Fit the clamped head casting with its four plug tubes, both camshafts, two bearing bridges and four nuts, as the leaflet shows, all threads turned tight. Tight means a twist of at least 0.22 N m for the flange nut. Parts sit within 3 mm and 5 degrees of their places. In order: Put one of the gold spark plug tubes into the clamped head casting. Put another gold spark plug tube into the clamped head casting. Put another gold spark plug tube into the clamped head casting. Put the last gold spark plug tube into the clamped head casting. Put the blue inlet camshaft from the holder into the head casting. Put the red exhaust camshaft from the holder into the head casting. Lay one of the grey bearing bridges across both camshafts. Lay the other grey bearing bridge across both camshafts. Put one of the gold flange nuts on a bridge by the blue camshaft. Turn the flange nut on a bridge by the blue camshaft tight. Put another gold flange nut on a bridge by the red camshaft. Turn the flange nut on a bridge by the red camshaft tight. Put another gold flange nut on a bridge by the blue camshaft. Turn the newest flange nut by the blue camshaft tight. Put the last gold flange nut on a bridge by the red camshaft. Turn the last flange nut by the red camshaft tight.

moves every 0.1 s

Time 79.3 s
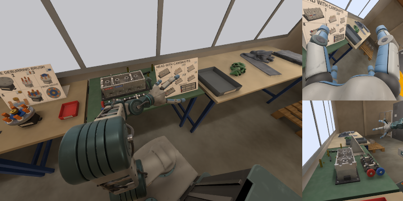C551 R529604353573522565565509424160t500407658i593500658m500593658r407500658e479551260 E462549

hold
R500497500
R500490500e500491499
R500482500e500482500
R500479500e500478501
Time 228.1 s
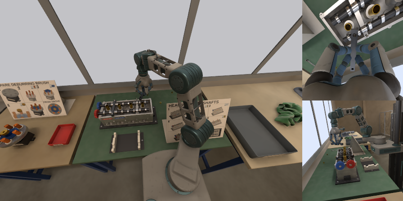C550 R489633381500600500462500593019t500484656i524500656m500522655r482500654e534560325 E494549

R469486459499468500500t501524485i461498472m502466477r530498479
R473496463499470500500t501524485i461498472m502466477r530498479
R478505470499474500500t501524485i461498473m502466478r530497480
R486513480499482500500t501524485i461498472m503466477r529497479
R493517489499489500500t501524485i461497472m503466478r529497480
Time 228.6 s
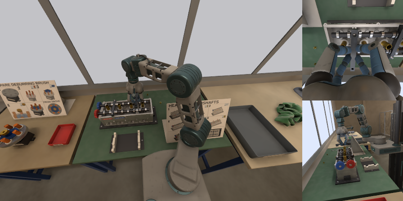C550 R476632363501600500422501563019t500484656i524500656m500522655r482500654e531558318 E494549

R497515495500494500500t501524485i460497472m503466478r529497480
R499510499t501524485i460497472m503466478r529497480
R500504500500499501500t501524485i460497472m503466478r529497480
Rt501524485i460497472m503466478r529497480
R501499500t501524485i460497471m503466478r529497480
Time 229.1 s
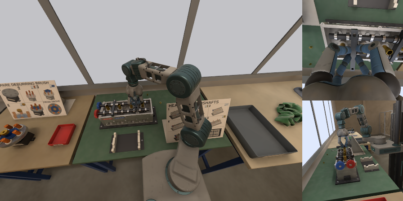C550 R475637362500600500419500558019t500484656i524500656m500522655r482500654e530558318 E494549

Rt501524485i460497471m503466478r529497480
Rt501524485i460497471m503466478r529497480
Rt501523485i460497471m503467478r529497480
R500500500t501523485i460497471m503467478r529497480
R500502500500501500500t501523485i460497471m503467478r529497480
R500505499t501523485i460497470m503467478r529497480
R500507499t501523485i460497470m503467478r529496480
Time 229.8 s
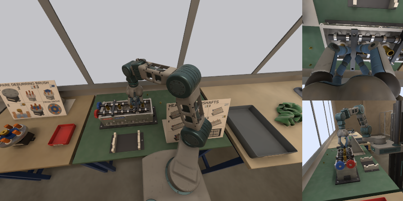C550 R475638361500600500419500559019t500484656i524500656m500522655r482500654e530558318 E494549

R500508500t501523485i460497471m503467478r529496480
R500507500t501523485i461497472m503467478r529496480
R500505500t501523485i461497472m504467479r528496480
R500503500t501523486i461496472m504467479r528496481
R500502500t501523486i460496472m504467479r528496481
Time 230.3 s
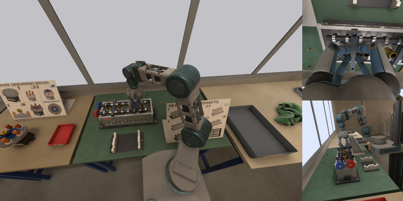C550 R475641362500600500419500559019t500484656i524500656m500522655r482500654e530559318 E494549

Rt501523485i460496471m504467479r528496480
Rt501523485i460496471m504467479r528496480
Rt501523486i460496472m504467479r528496481
Rt501523486i461496472m504468479r528496481
Rt501523486i460496472m504468480r528496481
Rt501523486i460496471m504468479r528496481
R500500500t501523486i460496471m504468479r528496481
R500502500t501523485i460496471m504468479r528496481
R500504500t501523485i461496471m504468479r528496481
R501504500t501523485i460496471m504468479r528495481e500505502
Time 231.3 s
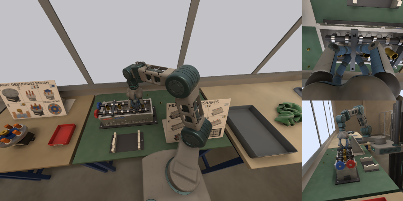C550 R475643362500600500419500559019t500484656i524500656m500522655r482500654e530559318 E494549

R501503500t501523486i460496471m504468480r528495481
R501502500t501523486i460496471m504468480r527495481
R500501500t501523486i460496471m505468480r527495481
R499500500t501523486i460496471m505468480r527495481
Rt501523486i460496471m505468480r527495481
R499500499t501523486i460495471m505468480r527495482
Rt501523486i460495471m505469480r527495482
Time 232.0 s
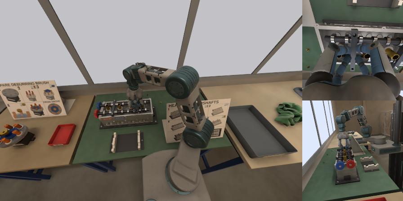C550 R475644362500600500419500559019t500484656i524500656m500522655r482500654e530560319 E494549

R500500499t501523486i460495471m505469480r527495482
R501501499t501523486i460495471m505469480r527495482
R501502500t501523486i460495471m505469480r527495482
R500504500t501523486i460495471m505469480r527495482
R500506500t501523486i460495471m505469481r527495482
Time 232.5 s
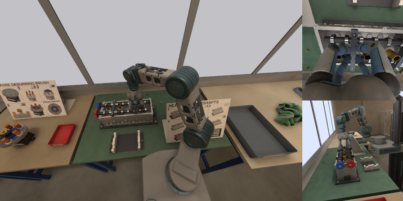C550 R475645361500600500419500559019t500484656i524500656m500522655r482500654e530560319 E494549

R500505500t501523486i460495471m505469481r527495482
R500503500t501523486i460495471m505469481r527494482
Rt501523486i460495471m505469481r527494482
Rt501523486i460495471m505469481r527494482
R500499500t501523486i460495470m505469481r526494482
Rt501523486i460495470m505469481r526494482
Rt501523486i460495470m506469481r526494482
R500500500t501517491i468497480m503476487r520497488
Rt500506497i488498494m502492496r507498496
Rt500499500i501500500m500501500r499500500
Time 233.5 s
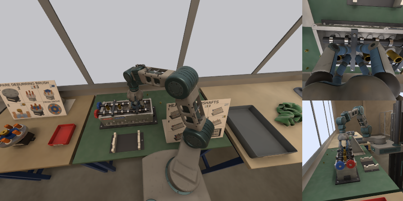C550 R475647361500600500419500559019t500484656i524500656m500522655r482500654e529561319 E494549

Rt500497500i503500500m500503500r497500500
Rt500496500i504500500m500504500r496500500
hold
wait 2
Ri502500500
R500499500r502500500
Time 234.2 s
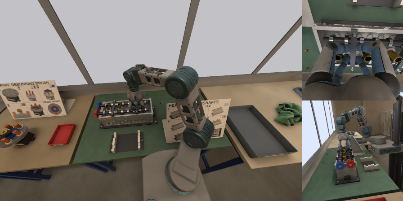C550 R475647361500600500419500559029t500479656i527500656m500527655r477500654e529561319 E494549

Ri503500501
R500499500m500499500
Ri501500501m500496500
hold
Ri501500500
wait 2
Rt500492500i506500501m500504500r494500501
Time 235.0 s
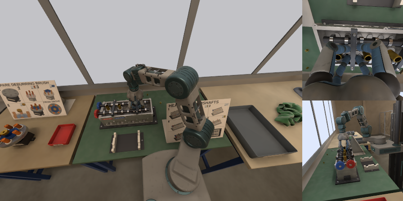C550 R475646362500600500419500559027t500479656i529500656m500525656r479500654e529561319 E494549

Rt500491501i508500501m500506501r491500502
Rt500492501i510500502m500508501r490500503
Rt500496501i510500502m500505501r494500502
Rt500496501i510500503
Ri511500503m500504502
Rt500496501i511500503m500505502
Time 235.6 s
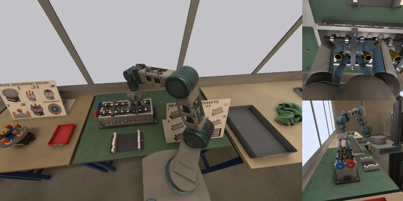C550 R475646362500600500419500559039t500470657i532500656m500529656r469500657e529561319 E494549

Rt500496501i512500503
Ri512500503m500506502
R499496499i512500503
R499486499t500500501i504500502m500501501r501500500
R502476502501501500500t500510497i484500496m500486495r513500496
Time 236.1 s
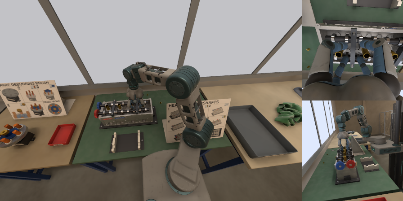C550 R475642361500600500419500559045t500468658i540500658m500532658r469500657e530560319 E494549

R507468505504502502500t500520492i465500486m500469486r528500487
R514473510508502504500t500504500i495500499m500496500r502500501
R523486516511502505500t500499503i501500503m500504504r496500504
R530497522513503506500t500493504i509500505m500510506r490500506
R535502526514503505500t500509496i486500495m500487494r513500494
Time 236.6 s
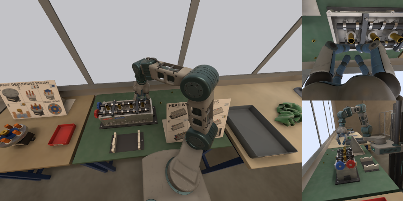C550 R486633370491598518423482561028t500475657i526500656m500522656r477500657e541555311 E494549

R538504528512503503500t500500501i498500501m500502501r498500501
R540506529510504502500t500499501
R540508531507504500500
R540508531504504499500
R539509531502504498500
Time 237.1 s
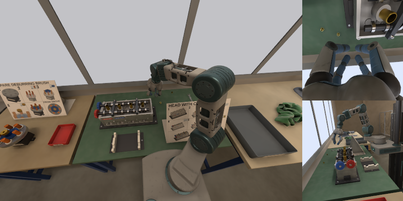C550 R505636386491595531427473562028t500476657i524500657m500523657r476500657e551554310 E494549

R539509530501503498500
R539510530501503498500i501500500
R539510531501504498500
R538511531501504498500
R538511530500504498500e508512519
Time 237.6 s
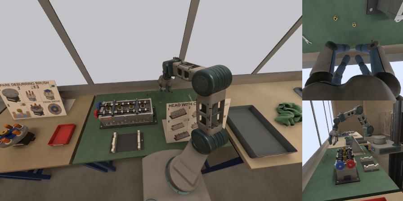C550 R526642403497595532430475567029t500476657i524500657m500524657r476500657e554558318 E494549

R538512530498504498500
R539513530495503498500
R537514531491503499500
R534514529487503500500
R530514525486503500500
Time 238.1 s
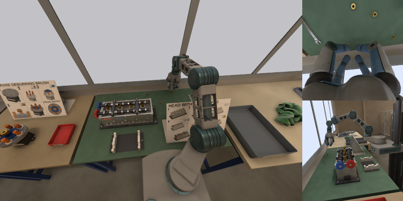C550 R548650420501599516434489574029t500476657i525500657m500524657r476500657e557569337 E494549

R523513520488503500500
R516511515491502500500
R511510510493501501500
R507509506495501501500
R504508503497501500500
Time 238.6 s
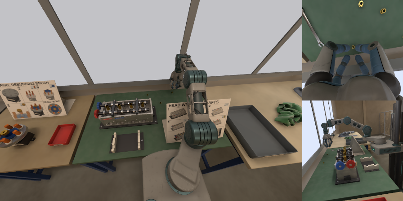C550 R555656426500600500436499577029t500476657i525500657m500524657r476500657e557582353 E494549

R502505501
hold
hold
hold
B501500500
B508500500
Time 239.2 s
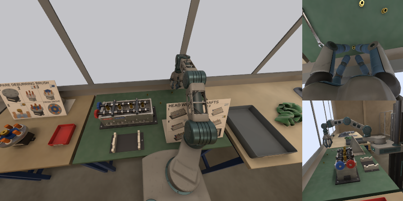C550 R556656426500600500437500577029t500476657i525500657m500524657r476500657e557584354 E494549

B516500500
B519500500
R500501501 B511500499
hold
hold
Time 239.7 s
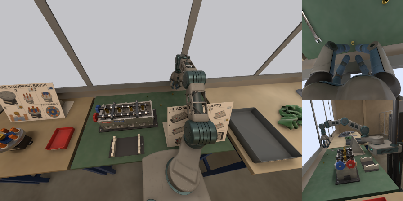C550 R556656426500600500437500577029t500476657i525500657m500524657r476500657e557584354 E494549

hold
hold
hold
hold
hold
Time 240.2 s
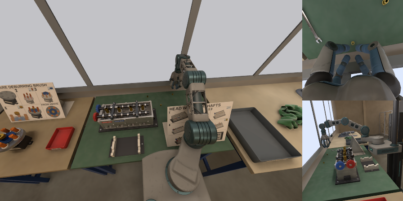C550 R556656426500600500437500577029t500476657i525500657m500524657r476500657e557584354 E494549

R499510500
R499520500
R499524501
R500520501
R500514500
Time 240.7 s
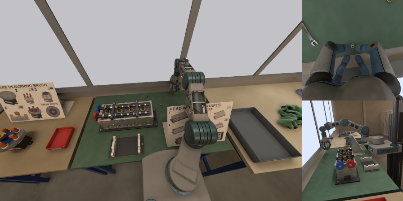C550 R555665426500600500437500577029t500476657i525500657m500524657r476500657e557587355 E494549

R500509500
hold
R500501500
hold
hold
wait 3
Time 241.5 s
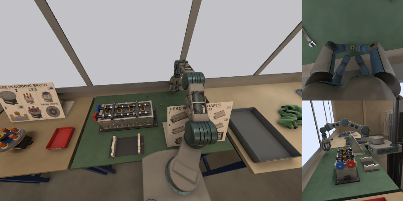C550 R555668426500600500437500577029t500476657i525500657m500524657r476500657e557587356 E494549

R501508504t500501500i499500500m500499500r501500500
R501517507
R501525508
R501526506
R501523503
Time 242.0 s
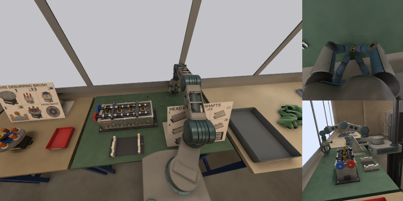C550 R556678429500600500437500577027t500477657i524500657m500523657r477500657e557594359 E494549

R500518501r501500500
R500513500t500503499i495500498m500495498r506500498
R500508500t500507497i489500495m500490495r511500495
R500504500t500510495i485500493m500485493r515500493
Rt500500501i500500501m500501500r500500501
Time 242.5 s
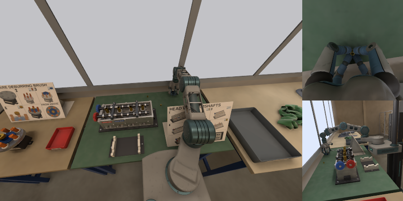C550 R556684429500600500437500577011t500484654i515500653m500514653r486500654e556597360 E494549

Rt500495503i507500504m500508504r492500504
Ri506500503m500507504r494500503
R501501499t500501500i497500499m500496500r504500499
Rt500506497i489500495m500488495r512500495
Rt500508496i487500493m500486493r514500493
